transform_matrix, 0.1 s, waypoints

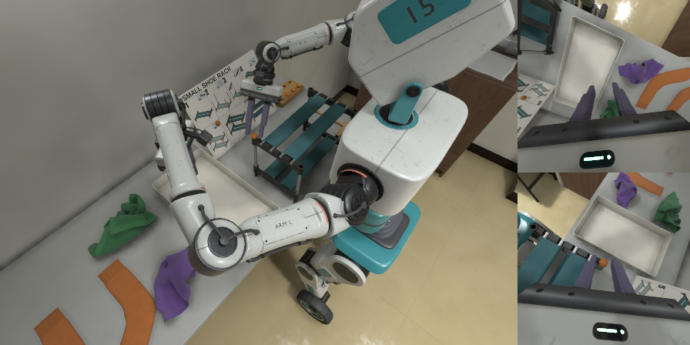R 444 103 251, -17 47 -86, 94 34 0, 36. L 422 396 319, 0 -1 -100, -50 87 -1, 42. Base. Camera -21 598 960, 39 -43 -81, -76 -65 -2
right matrix: -0.293 0.942 -0.167 0.444 0.814 0.337 0.473 0.103 0.502 0.003 -0.865 0.251; gripper: 0.036
left matrix: -0.868 -0.497 0.003 0.422 -0.497 0.868 -0.005 0.396 0.000 -0.006 -1.000 0.319; gripper: 0.042
base: 0.000 0.000 0.000

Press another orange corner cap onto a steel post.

right matrix: -0.289 0.943 -0.165 0.445 0.818 0.333 0.468 0.102 0.496 0.001 -0.868 0.259
left matrix: -0.868 -0.497 0.002 0.421 -0.497 0.868 -0.005 0.395 0.000 -0.006 -1.000 0.319
